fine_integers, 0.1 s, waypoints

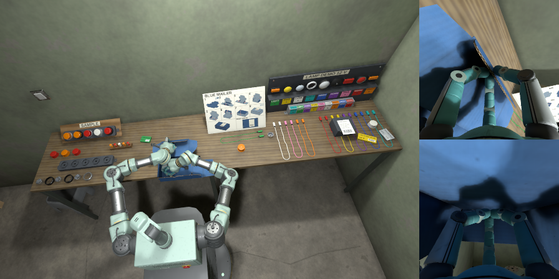R 519 83 865, 5 75 -66, -89 34 32, 2, tips 0 -5 143, 5 7 144, -11 6 147. L 678 35 948, 79 -2 -61, 62 0 79, 7, tips 0 17 145, 8 -4 142, -8 -4 142. Base. Camera -188 -295 2238, 55 4 -83, -9 -99 -10
51893,8295,86512,-12746,21520,9406,151,0,-544,14302,500,713,14431,-1052,599,14666,67808,3532,94841,16795,16680,8030,679,0,1711,14533,775,-358,14248,-772,-362,14223,0,0,0

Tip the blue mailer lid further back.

51627,8177,85304,-12795,21801,9379,723,0,-1096,14646,932,529,14595,-1035,586,14663,67855,3575,94731,16869,16554,7961,674,0,1522,14451,774,-408,14238,-808,-418,14218,-33,-17,-1
